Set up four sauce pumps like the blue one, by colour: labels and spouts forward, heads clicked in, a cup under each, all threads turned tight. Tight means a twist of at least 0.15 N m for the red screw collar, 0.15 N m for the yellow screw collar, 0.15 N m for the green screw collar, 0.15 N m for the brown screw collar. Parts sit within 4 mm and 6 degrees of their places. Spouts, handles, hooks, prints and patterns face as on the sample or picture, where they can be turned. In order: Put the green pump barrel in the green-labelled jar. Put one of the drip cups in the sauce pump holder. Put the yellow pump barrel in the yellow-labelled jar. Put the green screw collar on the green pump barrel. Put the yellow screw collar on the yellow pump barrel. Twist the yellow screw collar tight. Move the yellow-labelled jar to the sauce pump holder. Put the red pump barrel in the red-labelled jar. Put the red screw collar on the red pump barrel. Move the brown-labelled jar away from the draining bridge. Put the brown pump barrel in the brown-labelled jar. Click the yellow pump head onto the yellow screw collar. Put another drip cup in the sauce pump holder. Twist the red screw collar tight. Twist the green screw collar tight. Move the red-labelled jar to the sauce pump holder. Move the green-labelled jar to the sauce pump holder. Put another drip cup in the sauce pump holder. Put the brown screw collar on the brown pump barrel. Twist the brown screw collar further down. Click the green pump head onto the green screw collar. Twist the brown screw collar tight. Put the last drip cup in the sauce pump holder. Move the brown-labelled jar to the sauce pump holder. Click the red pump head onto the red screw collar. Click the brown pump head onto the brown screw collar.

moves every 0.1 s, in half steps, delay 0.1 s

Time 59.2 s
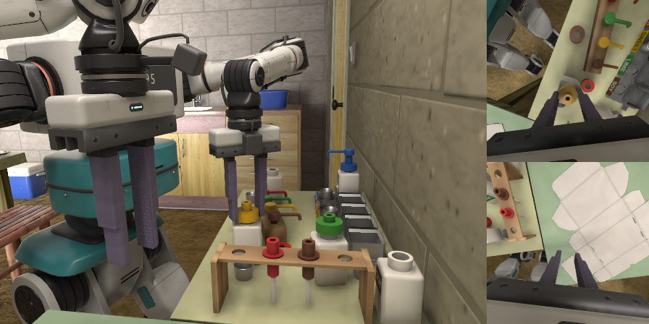C514 R465547340500600500455500410034e395492313 L497567413500600500595500530046e527488481

L500510500500598500500
L500510500500598500500
L500510500500598500500
L500510500498600501500e500506500
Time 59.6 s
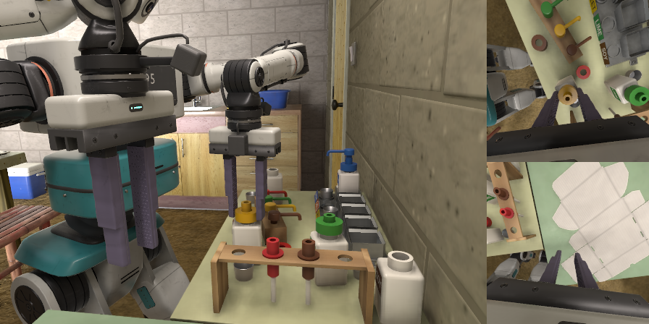C514 R464547340500600500455500410034e395492313 L497567413500600500590500457046e527490481

L500510500498600501500
L500508500500598500500
L500506500500598500500
L500498500498592501500
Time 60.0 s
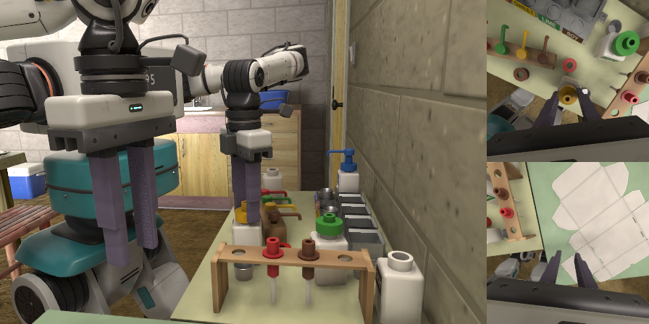C514 R464547340500600500455500410034e395493313 L497567413500600500536500407046e528492481

L501472502498556501500
L506438505500518500500
L518416511
L536412522500498500500
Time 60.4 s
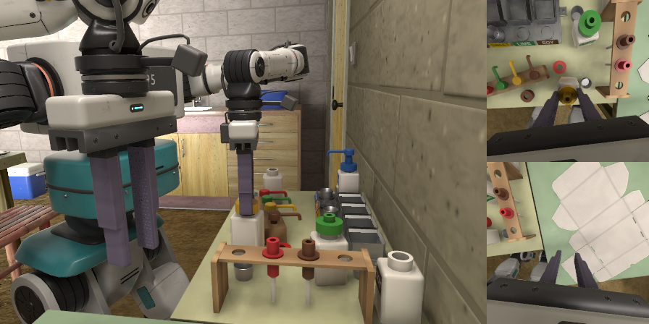C514 R465547340500600500455500410034e395493313 L497560414500600500492500400046e528490483

L562434539500496500500
L581462552e505488570
L589486558502496499500e504500574
L591500558e503510570
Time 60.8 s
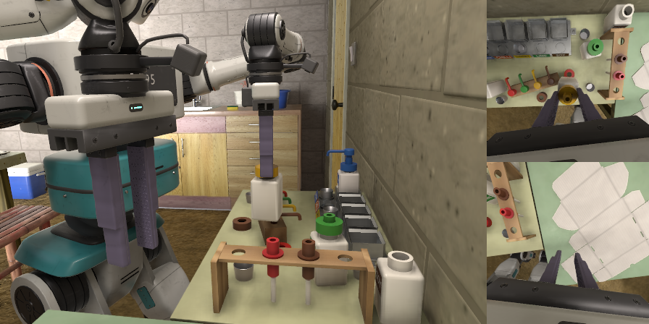C514 R465547340500600500455500410034e395492313 L507546420500600500494500400046e528484495

L593506557500498500500e500514567
L594506559500496500500
L594506559
L594506559501496497500
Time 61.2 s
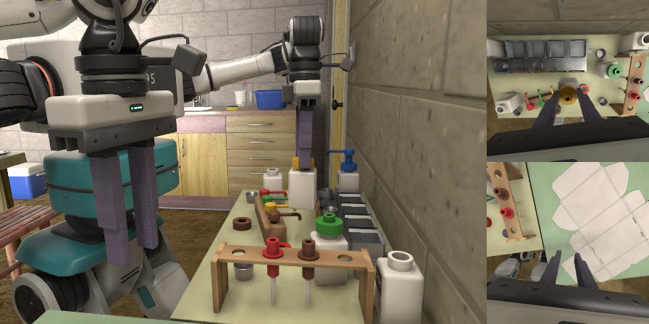C514 R465547340500600500455500410034e395492313 L530546435499600499497499400046e528487510

L594506559
L591506558
L591510558501496497500
L586518555
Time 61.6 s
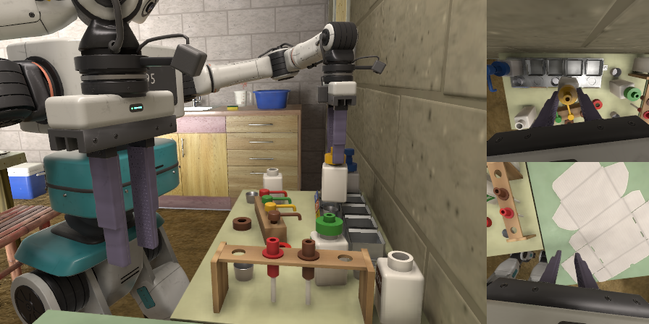C514 R465547340500600500455500410034e395492313 L551548448499600500498500400046e527490519

L562534537500496500500
L533546519
L513532507
hold
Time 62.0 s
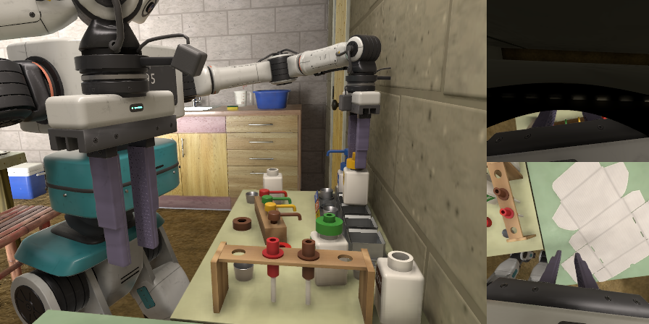C514 R465547340500600500455500410034e395492313 L565555457499600500501500400046e527494521

hold
hold
L500512500500498500500
L499524498499496498500
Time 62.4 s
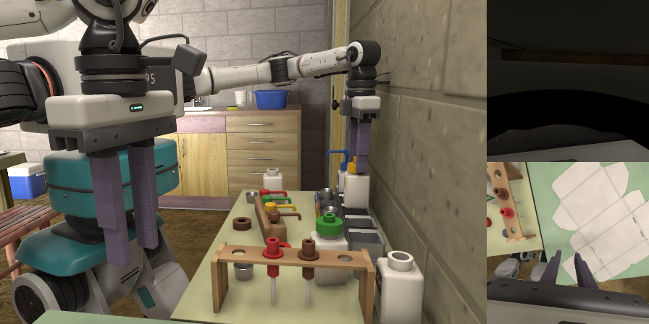C514 R465547340500600500455500410034e395492313 L565556457500600500501500400046e526495522

L497530499499494498500e499506504
L498530501e501506502
L502530499500498500500e501506497
L500530500500502500500
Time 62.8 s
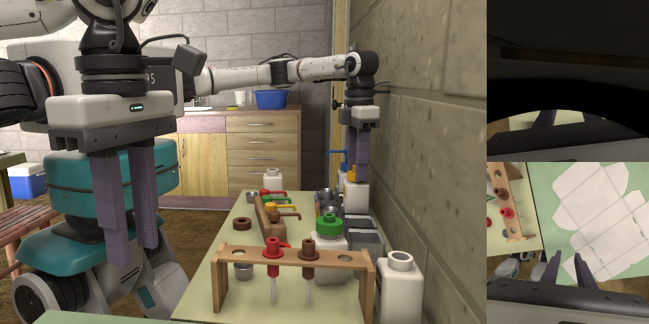C514 R465547340500600500455500410034e395492313 L565562457500600500505500400046e526496522

L500516500500522500500
L500506500500544500500
L500506500500554500500
L502506499500554500500
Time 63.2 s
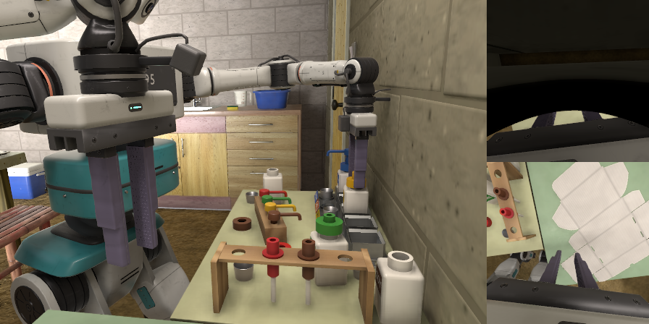C514 R464547340500600500455500410034e395493313 L565565457500600500489500401046e527497522

L502506499500536500500
L498506501500518500500
hold
hold
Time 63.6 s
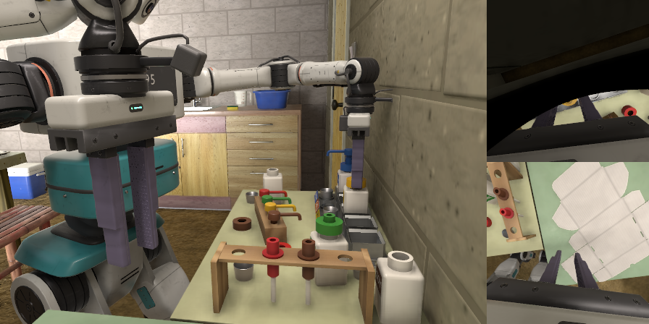C514 R465547340500600500455500410034e395493313 L565565457501600500467500406046e527498522

L499504503501498502500
L498502501501490502512
hold
hold
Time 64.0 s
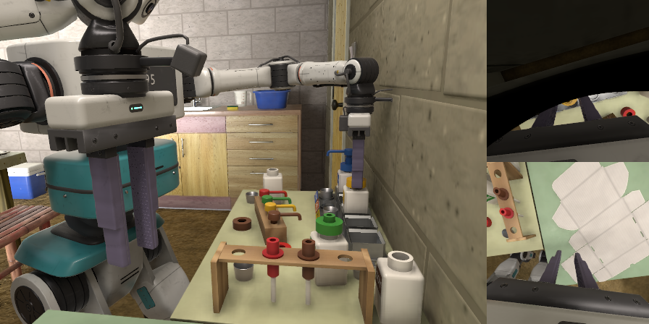C514 R465547340500600500455500410034e395493313 L565565457501600500471500404046e527498522

hold
L499500503
hold
L500498500500498500500
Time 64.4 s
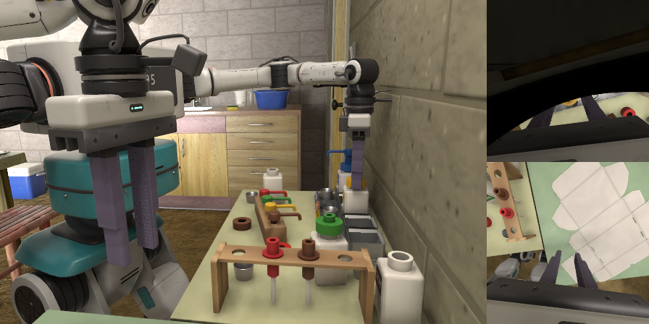C514 R465547340500600500455500410034e395493313 L565566457500600500471500404058e527498522

hold
hold
L500472500
L499442496
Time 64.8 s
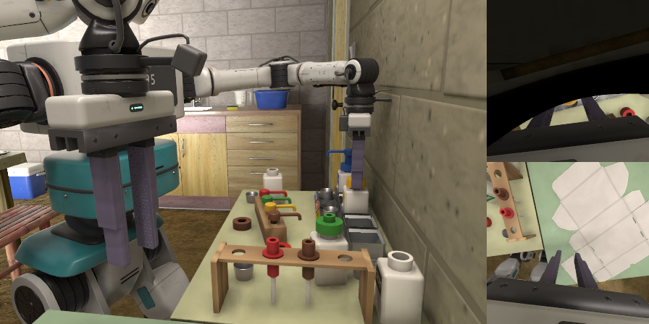C514 R465547340500600500455500410034e395493313 L565565457500600500471500404058e527498522

L489424485
L478426469500500500476
L460456445
L446492427
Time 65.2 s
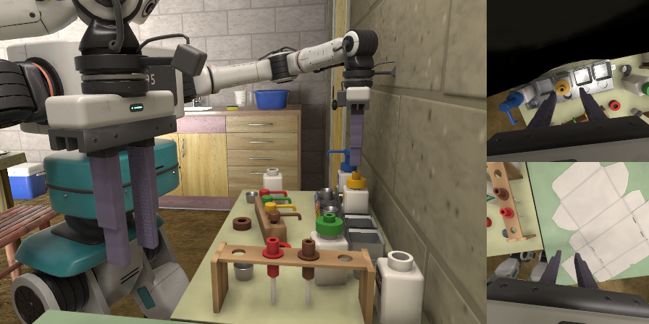C514 R465547340500600500455500410034e395493313 L562551453500600500471500404058e527492520

L439506418e510490445
L441508416e508490443
L441508416
L439510418
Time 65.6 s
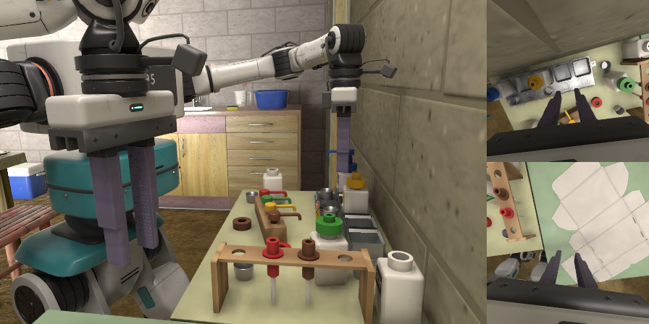C514 R465547340500600500455500410034e395492313 L550550436501600500471500404034e529490508

L439510418
L441508418
L441508418
L441508416
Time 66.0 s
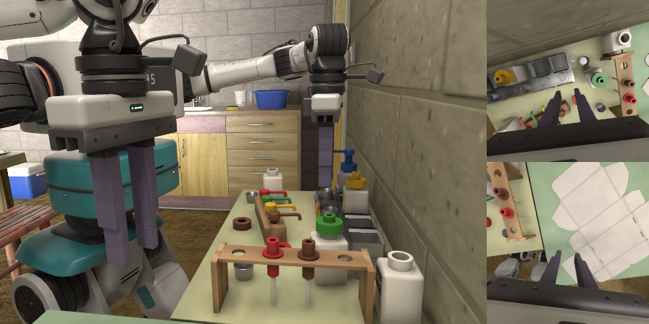C514 R465547340500600500455500410034e395492313 L536552418500600500472500404034e529490492

L441508416
L439508418
L439508418
L441508418e465494421
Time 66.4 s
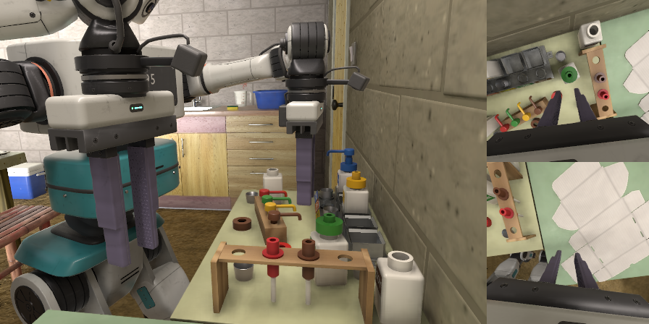C514 R465547340500600500455500410034e395492313 L521554397500600500472500404034e525490474

L441508418e458494419
L444508421e455504422
L459520442
L475528466
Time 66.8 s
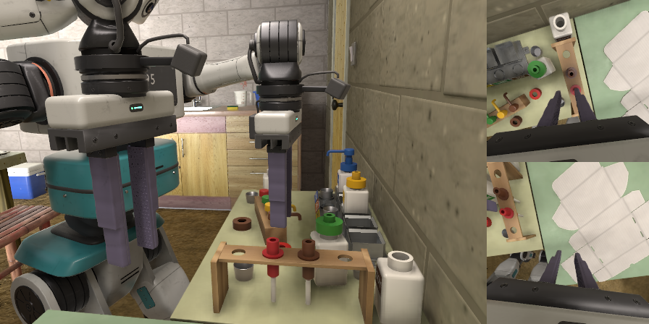C514 R465547340500600500455500410034e395492313 L509556379500600500471500404034e516490455

L489518485
hold
hold
hold
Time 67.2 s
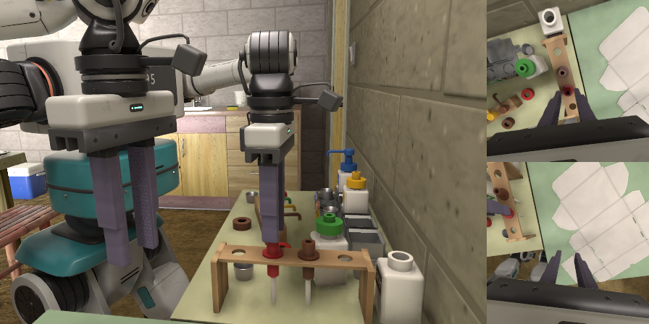C514 R465547340500600500455500410034e395492313 L507559376500600500471500404034e513492451

hold
L500514500
L498528501
L498532501
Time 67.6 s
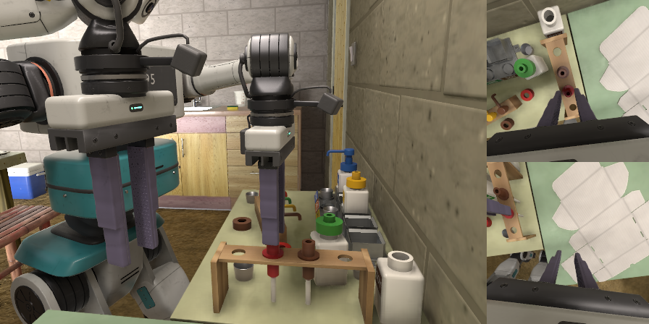C514 R465547340500600500455500410034e395492313 L507562376500600500471500404034e514493451

L500528500
L500516500
hold
L499500498
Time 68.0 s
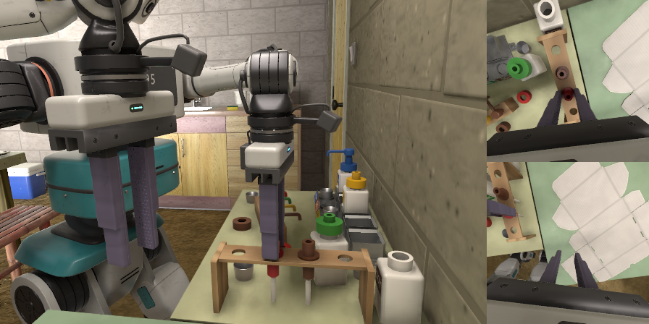C514 R465547340500600500455500410034e395492313 L506566376500600500471500404034e514496451

L500500500500500500478
L500500500
hold
hold
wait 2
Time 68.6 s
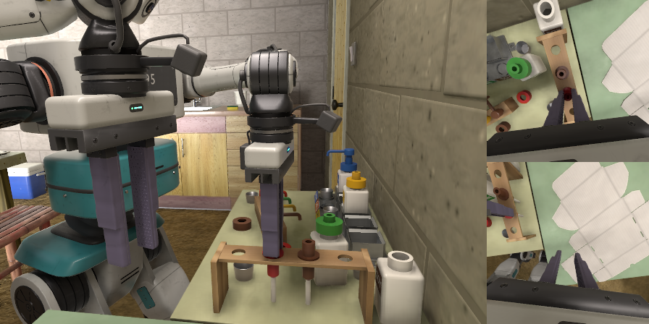C514 R465547340500600500455500410034e395492313 L506566376500600500471500404018e514496451

hold
L500500500500500500493
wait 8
L500484500
L500454500
L500426500
L500406500
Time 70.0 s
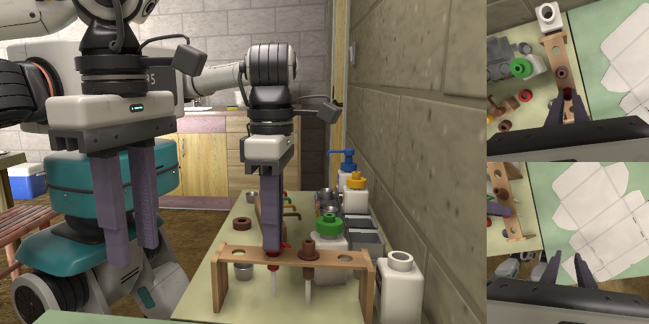C514 R465547340500600500455500410034e395492313 L506562376500600500471500404018e514494451

L499398504
L502396512
L504406532
L506426559
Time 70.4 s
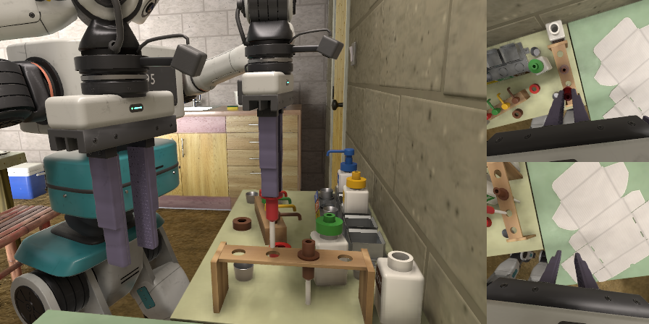C514 R465547340500600500455500410034e395492313 L506540377500600500471500404018e512483452

L507454584
L509482598
L509502604
L510512606
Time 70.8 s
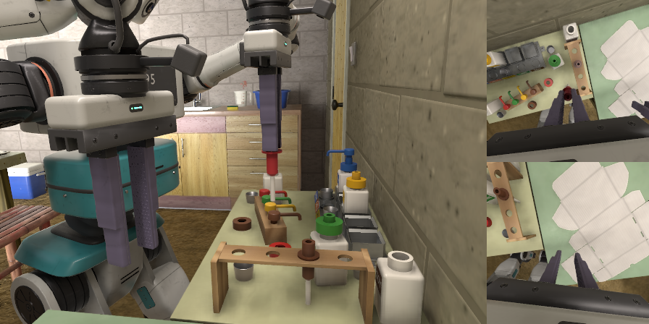C514 R465547340500600500455500410034e395492313 L508528394501600499471499404018e519477467

L510514608
L510514608
L508514606e516512598
L508516606e508512600
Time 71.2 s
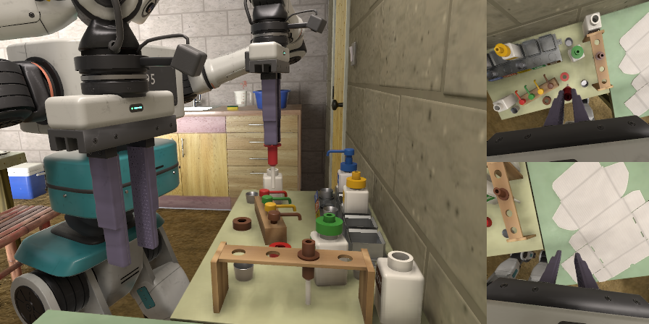C514 R465547340500600500455500410034e395492313 L510530417501600499471499404018e527480489

L510516606e500516602
L510514606e493522600
L510514606e484520603
L510514606
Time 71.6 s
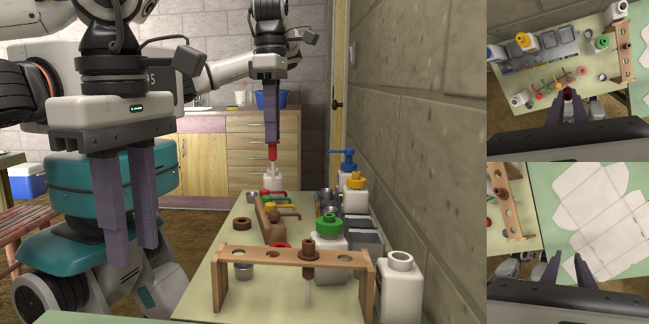C514 R465547340500600500455500410034e395493313 L512533441501600499472499404018e527484513

L510512606
L510512606
L509514604
L509514604
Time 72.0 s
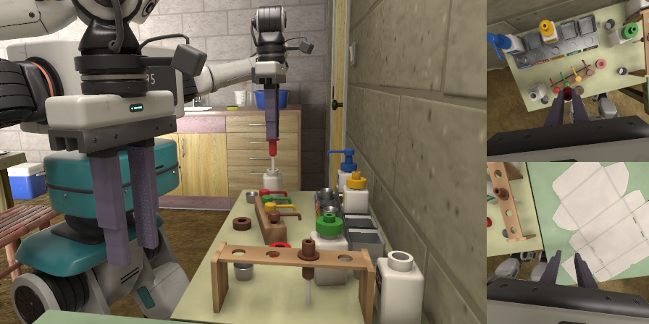C514 R465547340500600500455500410034e395492313 L514536464500600499472499404018e519490537

L509512604
L510512606
L509510596
L507508577
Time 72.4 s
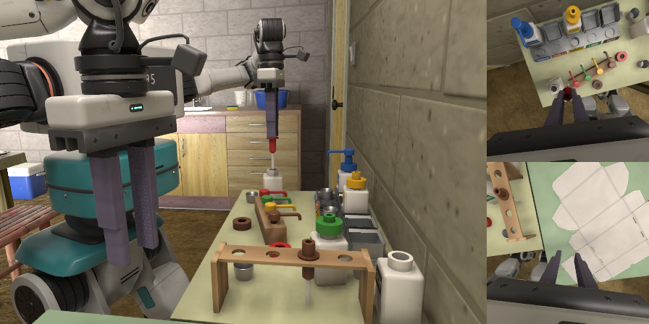C514 R465547340500600500455500410034e395492313 L516539488500600499471499404018e503497558

L505506549
L502502520
L501500504
hold
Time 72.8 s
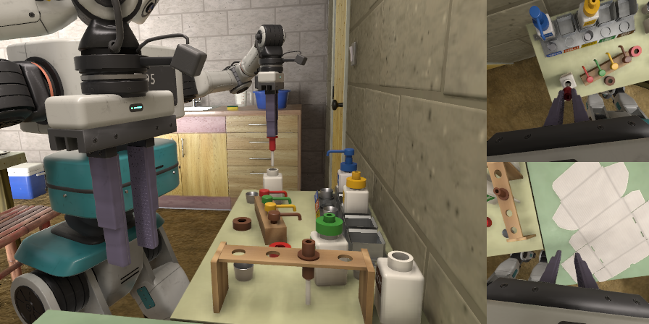C514 R465547340500600500455500410034e395492313 L517540499500600500471500404018e492500565

hold
L499528498
L499556498
L499566498
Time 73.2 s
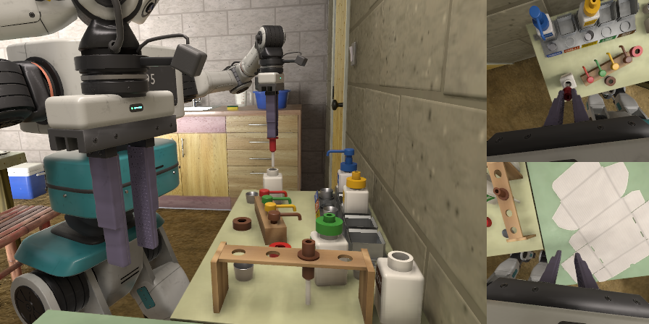C514 R465547340500600500455500410034e395492313 L517541499500600500471500404018e492500565

L499562498
L500554500
L500546500
L500542500
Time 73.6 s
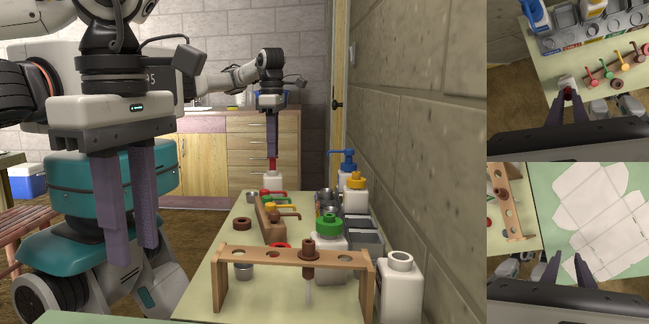C514 R465547340500600500455500410034e395492313 L517555499500600500471500404018e489501567

L500536500500500500516
L500520500
L500506500
hold
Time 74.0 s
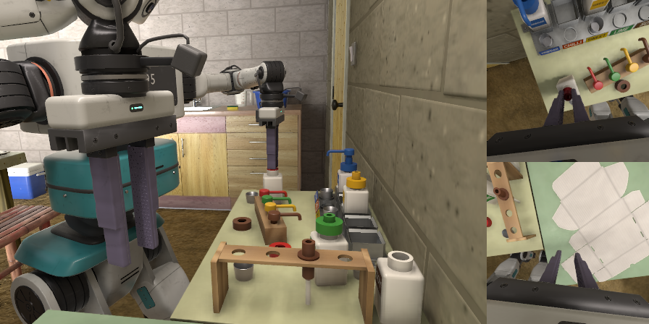C514 R465547340500600500455500410034e395492313 L517564499500600500471500404018e487502568

hold
hold
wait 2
L500482500
L500462500
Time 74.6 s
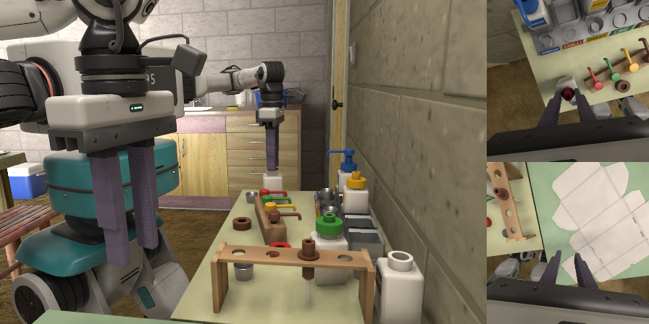C514 R465547340500600500455500410034e395492313 L517564499500600500471500404034e487502568

L499446498
L500438500
L501446502
L501462502
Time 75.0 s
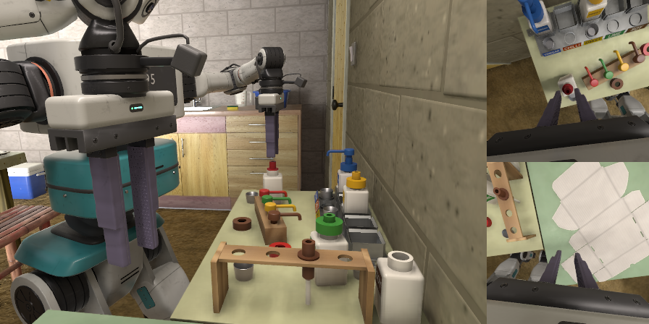C514 R465547340500600500455500410034e395492313 L517553499500600500471500404034e489501567

L501480502
hold
hold
hold
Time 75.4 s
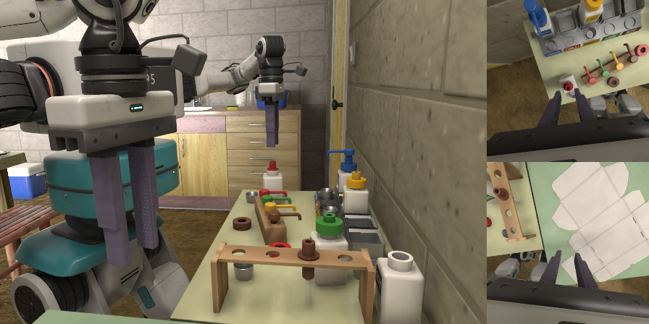C514 R465547340500600500455500410034e395492313 L517547499500600500471500404034e490501566

B500500504
B501500516
B502500532
R503500501 B503500547
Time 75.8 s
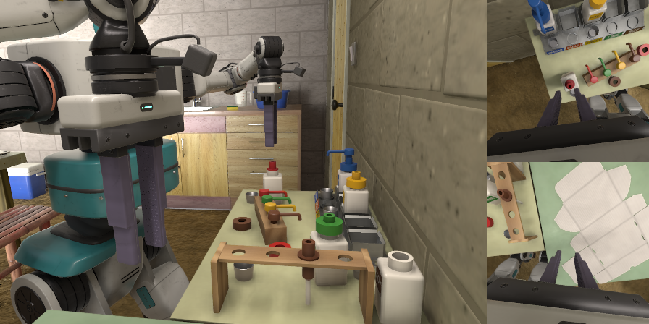C514 R468547341500600500458500409034e398492313 L516547502500600500475500403034e488501568

L499500503 B503500558
R503500501 B503500564
B503500565
B503500562
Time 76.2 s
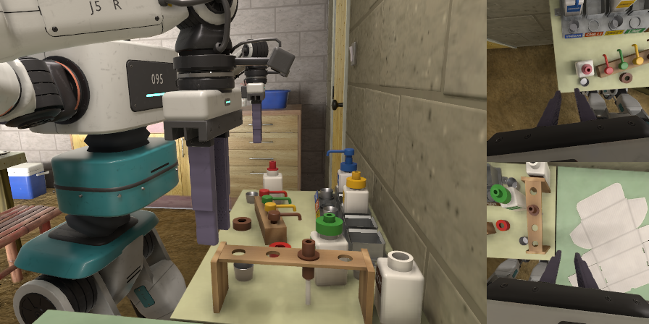C514 R486547351500600500473500404034e423492312 L507547517500600500490500400034e468501578

B503500554
B502501541
B501501525
R497500499 L502500499 B501500509
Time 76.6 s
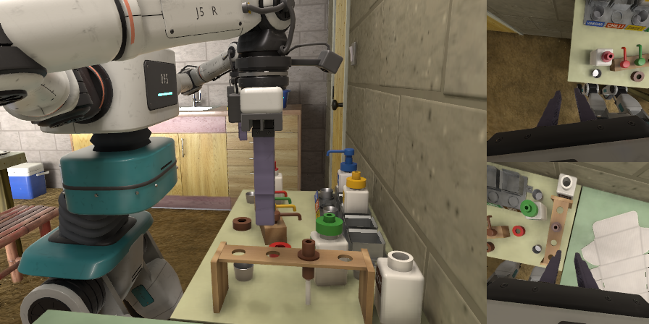C514 R504547364500600500491500400034e447492315 L495547532500600500508500400034e447501585

L501500497
hold
hold
hold
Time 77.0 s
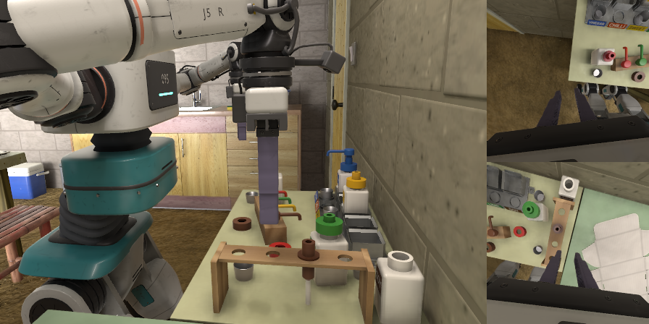C514 R504547365500600500491500400034e449492315 L495547532500600500508500400034e445501585

hold
R502502499500500500535 L501500496500498500526
R517506501500502500500 L504506472500486500500
R534512502 L508512445500474500500
